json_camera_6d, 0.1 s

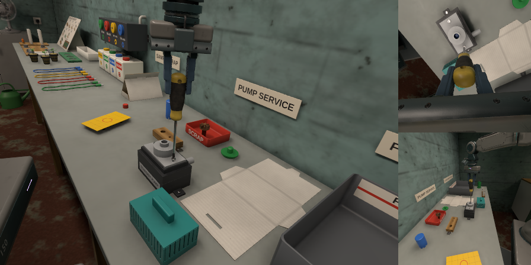R -43 -93 466, -10 88 47, 97 -2 25, 31. Base. Camera 400, 10 -88 -46
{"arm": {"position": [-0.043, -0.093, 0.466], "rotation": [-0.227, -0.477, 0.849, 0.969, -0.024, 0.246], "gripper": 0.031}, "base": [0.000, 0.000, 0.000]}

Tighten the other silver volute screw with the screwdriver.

{"arm": {"position": [-0.044, -0.091, 0.467], "rotation": [-0.508, -0.449, 0.735, 0.856, -0.164, 0.491], "gripper": 0.022}, "base": [0.000, 0.000, 0.000]}
